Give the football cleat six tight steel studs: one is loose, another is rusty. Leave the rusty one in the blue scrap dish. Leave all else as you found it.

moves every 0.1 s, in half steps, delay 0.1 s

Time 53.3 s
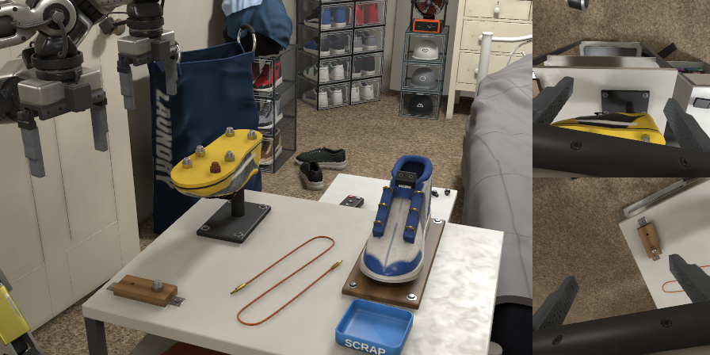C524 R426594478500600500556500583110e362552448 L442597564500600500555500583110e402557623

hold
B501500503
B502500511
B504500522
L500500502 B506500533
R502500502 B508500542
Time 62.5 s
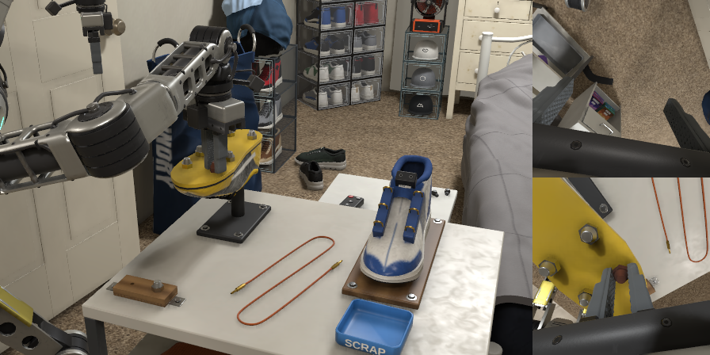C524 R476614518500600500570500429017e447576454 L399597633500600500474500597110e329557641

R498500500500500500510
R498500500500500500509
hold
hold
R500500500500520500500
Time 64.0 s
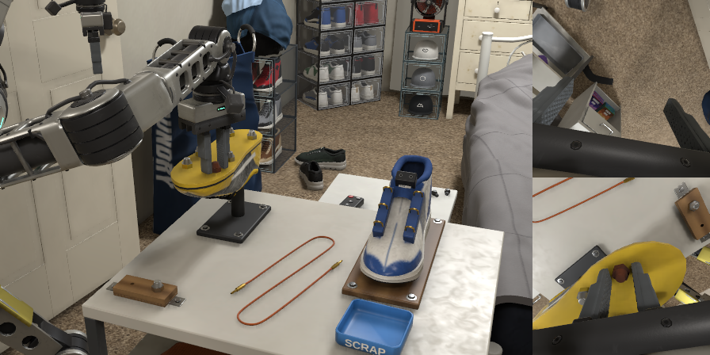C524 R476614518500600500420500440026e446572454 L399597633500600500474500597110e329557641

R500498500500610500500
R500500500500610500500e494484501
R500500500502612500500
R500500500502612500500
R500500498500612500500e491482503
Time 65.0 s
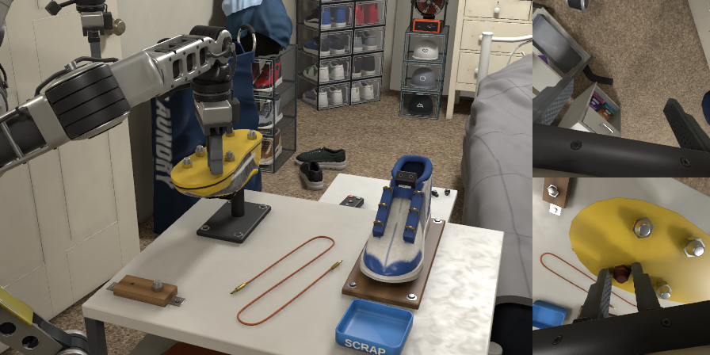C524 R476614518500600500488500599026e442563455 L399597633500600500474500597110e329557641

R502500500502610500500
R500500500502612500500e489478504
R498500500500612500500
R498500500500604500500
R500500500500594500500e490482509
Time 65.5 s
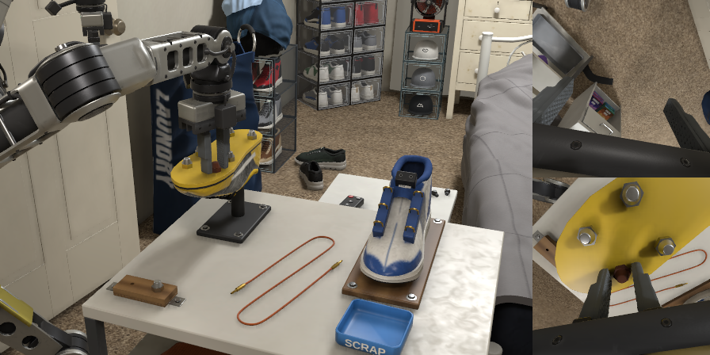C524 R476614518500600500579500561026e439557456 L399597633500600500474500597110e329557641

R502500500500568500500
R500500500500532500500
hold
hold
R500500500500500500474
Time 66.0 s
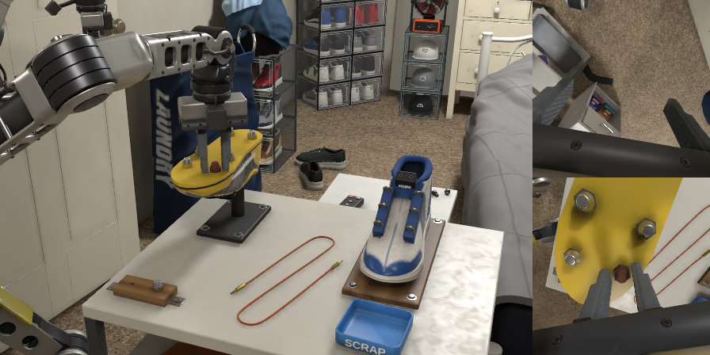C524 R476614518500600500597500525026e438555457 L399597633500600500474500597110e329557641

hold
hold
hold
R498500500500480500500
R498500500500446500500
R498500500500416500500e507514495
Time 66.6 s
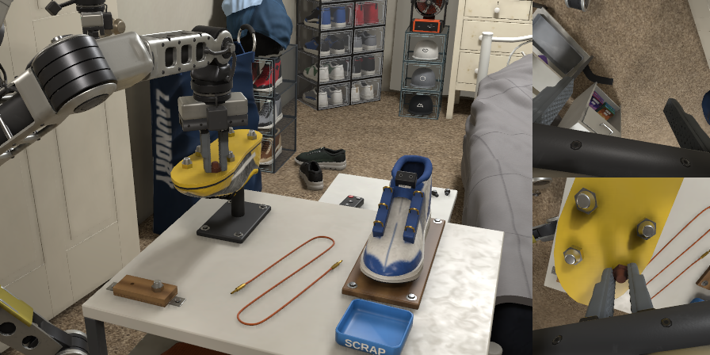C524 R476614518500600500595500530017e438555457 L399597633500600500474500597110e329557641

R498500500500398500500
R498500500500390500500
R498500500500388500500e511518494
R498500500500388500500
R498500500500388500500
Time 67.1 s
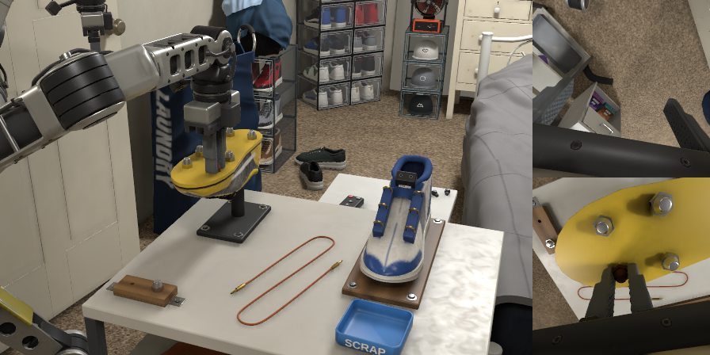C524 R476614518500600500534500594017e441560455 L399597633500600500474500597110e329557641

R498500500500388500500e509516497
R498500500500388500500
R498500500500388500500
R498500500498388500500e506516499
R498500500500388500500
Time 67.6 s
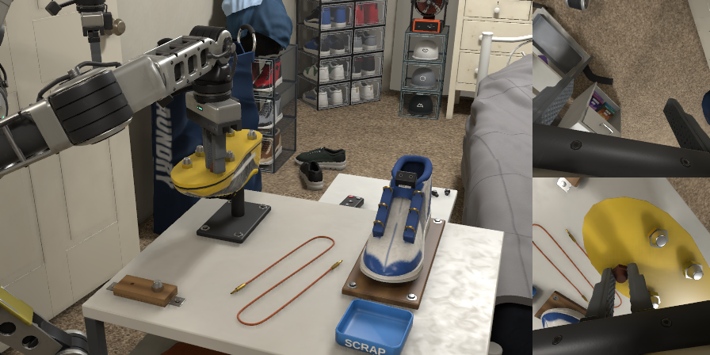C524 R476614518500600500436500577017e443565454 L399597633500600500474500597110e329557641

R498500500500388500500e506514499
R498500500500388500500
R498500500498386500500
R498500500500386500500e506512501
R498500500500388500500
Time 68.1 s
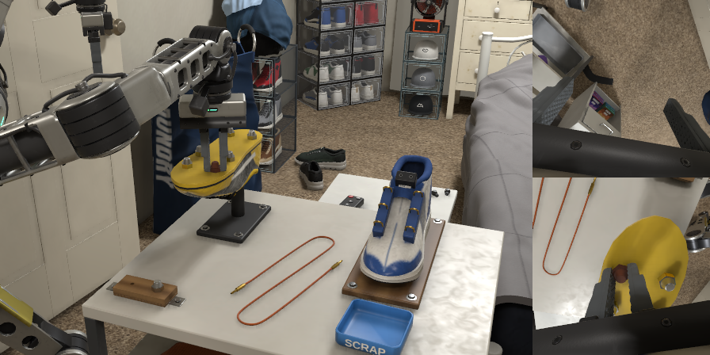C524 R476614518500600500401500483017e445570454 L399597633500600500474500597110e329557641

R498500500500388500500
R500500500500388500500e504512501
R500500500500388500500
R500500500500388500500
R500500500500390500500e504512499
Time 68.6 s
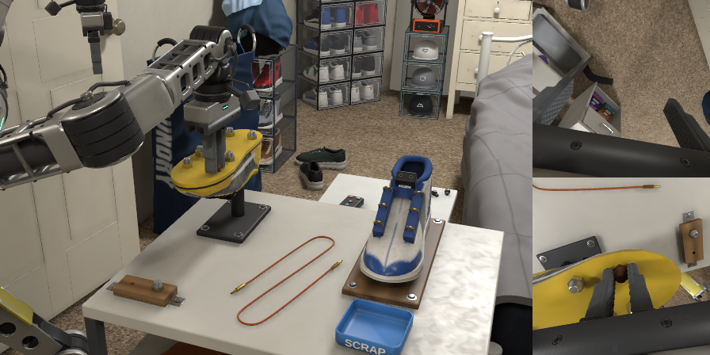C524 R476614518500600500465500406017e446573454 L399597633500600500474500597110e329558641

R500500500500390500500
R500500500500394500500e502506500
R500500500500404500500
R500500500500432500500
R500500500500468500500
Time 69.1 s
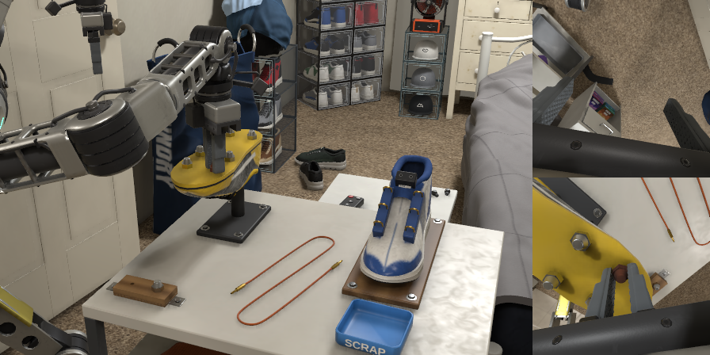C524 R476614518500600500559500420017e447576454 L399597633500600500474500597110e329557641

hold
hold
R500500500500500500510
R500500500500500500509
hold
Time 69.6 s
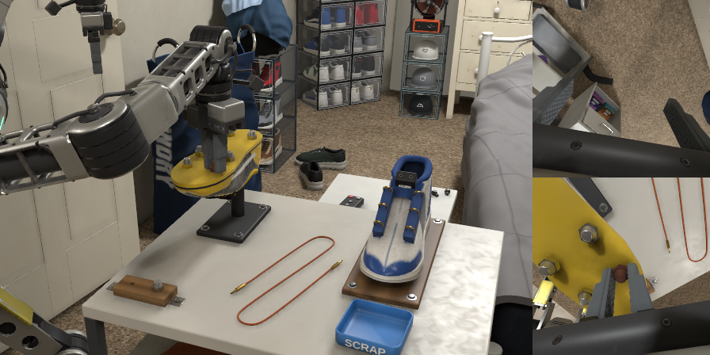C524 R476614518500600500570500429026e447576454 L399597633500600500474500597110e329557641

hold
R500500500500506500500
R500500500500536500500
R500500500500570500500e496490497
R500500500500594500500
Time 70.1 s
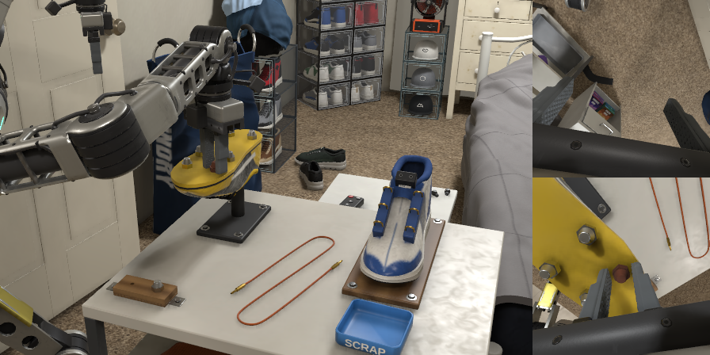C524 R476614518500600500562500421026e447576454 L399597633500600500474500597110e329557641

R500498500500604500500
R500500500500610500500e494488497
R500500500500612500500
R500500500500610500500
R500500500500610500500e494484499
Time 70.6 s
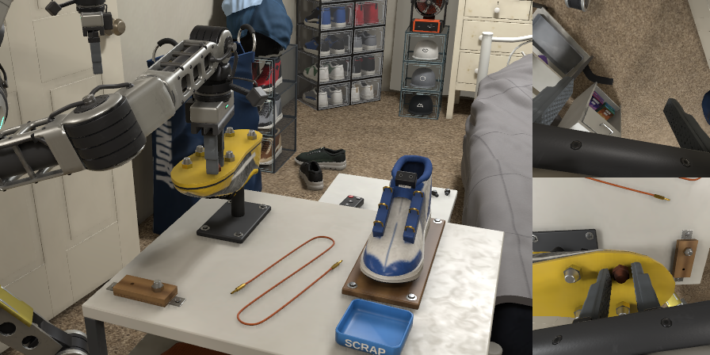C524 R476614518500600500470500405026e446573454 L399597633500600500474500597110e329557641

R500500500500612500500
R498498502500612500500
R500500500500610500500e494484501
R500500500500610500500
R500500500500612500500
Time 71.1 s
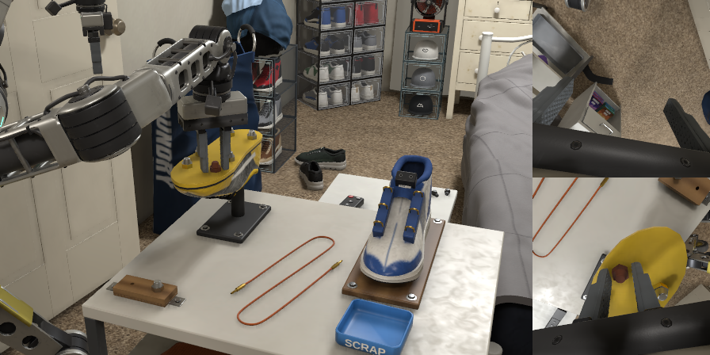C524 R476614518500600500403500477026e445569454 L399597633500600500474500597110e329557641

R500500500500612500500e493484503
R500500500500612500500
R500498500500610500500e491482503
R500500500500610500500
R500500500500612500500
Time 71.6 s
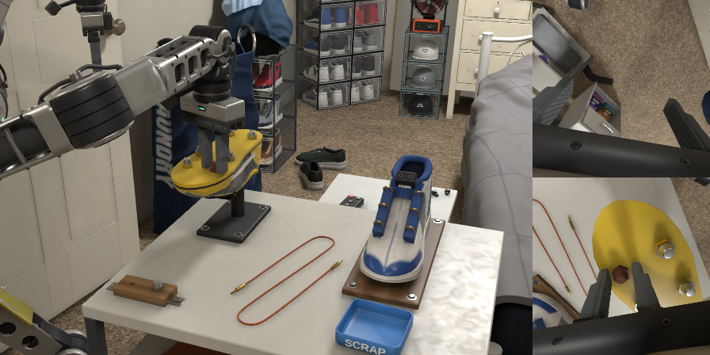C524 R476614518500600500425500566026e443565454 L399597633500600500474500597110e329557641

R500500500500612500500e491480503
R500500500500610500500
R500500500500610500500e489480504
R500500500502612500500
R500500500500612500500
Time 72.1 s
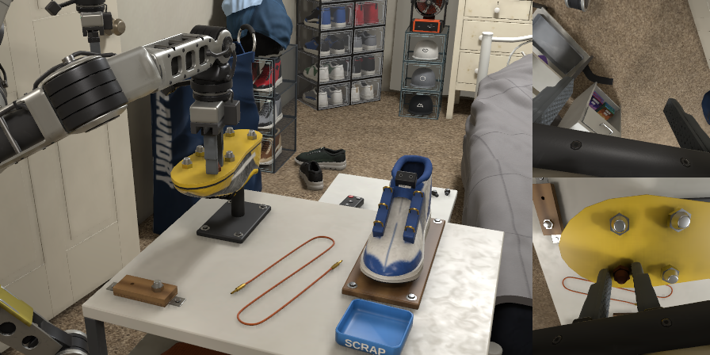C524 R476614518500600499529501596026e441560455 L399597633500600500474500597110e329557641

R500500500500608500500e489478506
R500500500500600500500
R498498500500584500500
R500500500500550500500
hold
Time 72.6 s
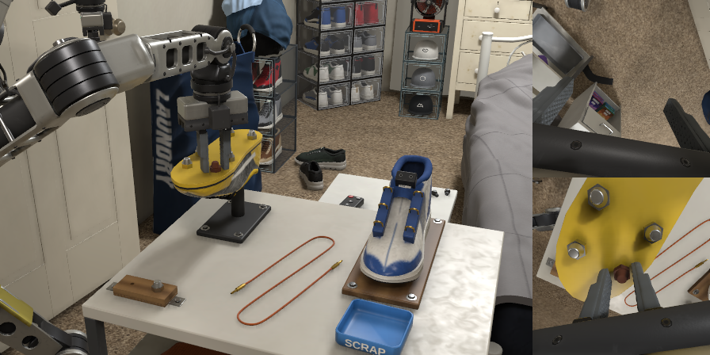C524 R476614518500600500595500532026e438556457 L399597633500600500474500597110e329557641

hold
R500500500500500500474
hold
hold
hold
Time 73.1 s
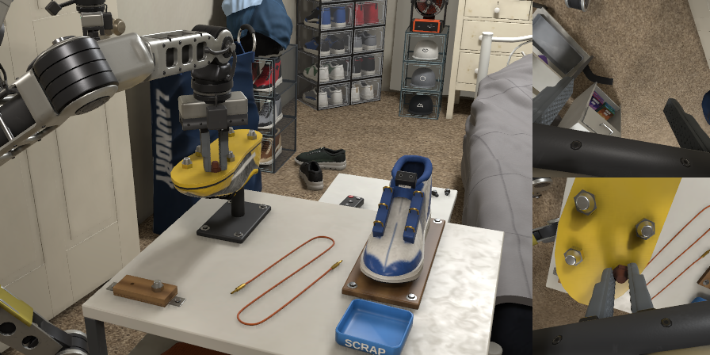C524 R476614518500600500597500525017e438556457 L399597633500600500474500597110e329557641

R498500500500494500500
R498500500500464500500e500502498
R498500500500430500500
R498500500500406500500
R500500500500394500500e509518493
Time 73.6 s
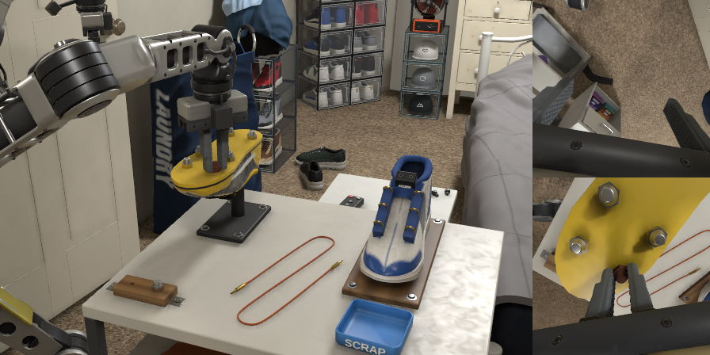C524 R476614518500600500582500557017e439557457 L399597633500600500474500597110e329557641

R500500500500390500500
R500500500500388500500
R500500500500388500500e509518493
R500500500500390500500
R500500500500390500500e507516497
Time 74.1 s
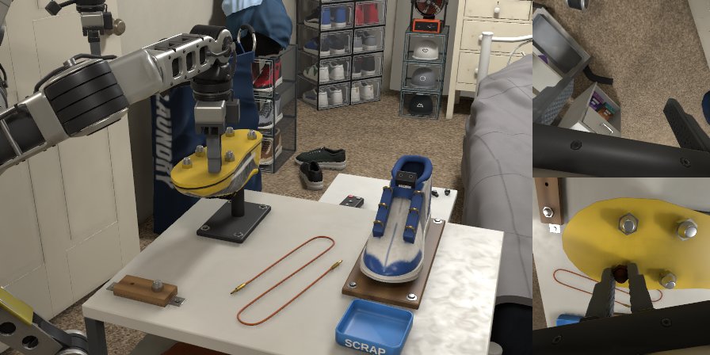C524 R476614518500600500493500600017e442562455 L399597633500600500474500597110e329557641

R500500500500388500500
R500500500500388500500e507516497
R500500500500388500500
R500500500500390500500e506514499
R500500500500390500500
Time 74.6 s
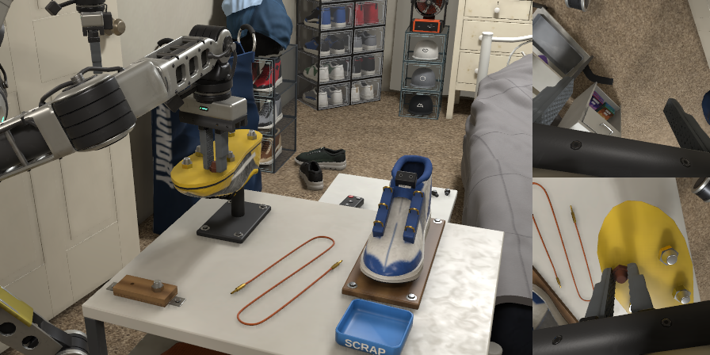C524 R476614518500600500410500544017e444567454 L399597633500600500474500597110e329557641

R500500500500388500500
R500500500500388500500e504512499
R498500500500390500500
R498500500500390500500
R498500500500388500500e504510499
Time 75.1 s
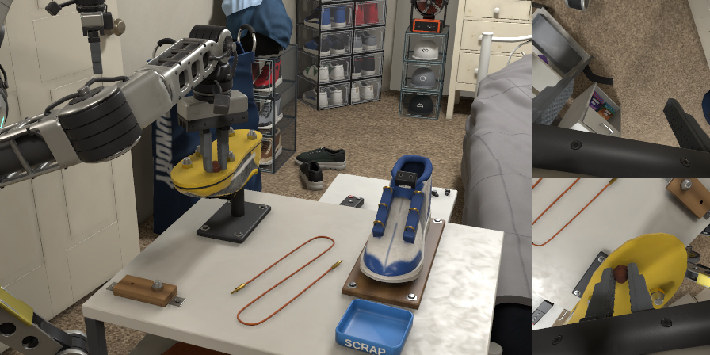C524 R476614518500600500417500445017e445571454 L399597633500600500474500597110e329558641

R498500500500388500500
R498500500500388500500
R498500500500388500500e504510501
R498500500500388500500
R498500500500390500500
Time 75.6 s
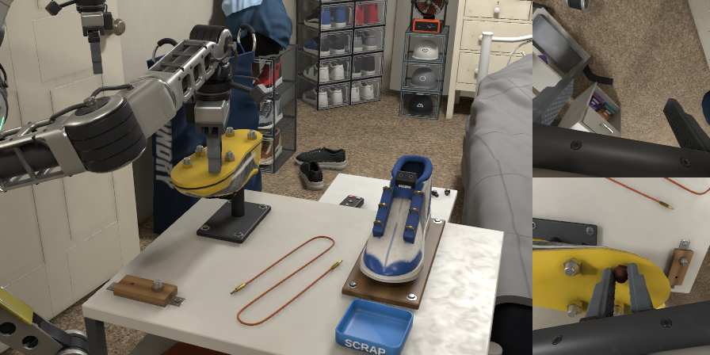C524 R476614518500600500506500400017e447574454 L399597633500600500474500597110e329557641

R498500500500400500500e504508503
R498500500500416500500
R498500500500450500500
R498500500500482500500
hold
